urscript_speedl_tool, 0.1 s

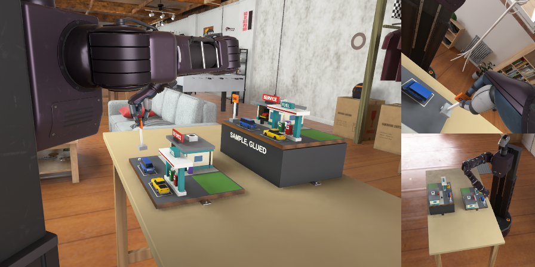R -188 198 900, 1 100 1, -93 1 -38, 0, tips 13 31 105, 14 45 106, 6 37 54, -8 35 48, -18 35 43. Base. Camera 1187, 1 25 97, 100 -3 0

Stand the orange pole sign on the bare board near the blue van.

speedl(in_tool([0.001, 0.000, 0.034, 0.00, 0.00, 0.00]), a=5)
rq_move(255)
set_thumb([0.000, 0.000, 0.000])
set_index([0.000, 0.000, 0.000])
set_middle([0.000, 0.000, 0.000])
set_ring([0.000, 0.000, 0.000])
set_little([0.000, 0.000, 0.000])
set_base([0.000, 0.000, 0.00])
